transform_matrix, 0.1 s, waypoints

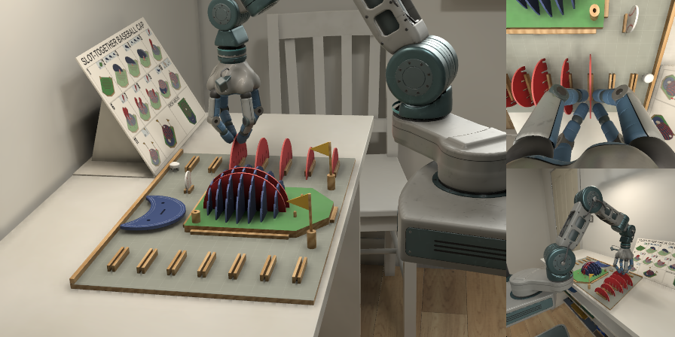R 585 -118 848, 0 1 -100, 83 -55 0, 18, tips 0 -18 157, 18 0 157, 0 19 157, -18 0 158. Base. Camera -162 1407 1426, 39 -84 -36, -91 -41 -5
matrix: 0.552 0.834 0.000 0.585 0.834 -0.552 0.005 -0.118 0.004 -0.002 -1.000 0.848; gripper: 0.018; thumb: 0.000 -0.018 0.157; index: 0.018 0.000 0.157; middle: 0.000 0.019 0.157; ring: -0.018 0.000 0.158
base: 0.000 0.000 0.000

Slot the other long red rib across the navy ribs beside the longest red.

matrix: 0.547 0.837 0.000 0.585 0.837 -0.547 0.004 -0.118 0.003 -0.002 -1.000 0.848; gripper: 0.016; thumb: 0.000 -0.016 0.157; index: 0.016 0.000 0.158; middle: 0.000 0.017 0.157; ring: -0.016 0.000 0.158
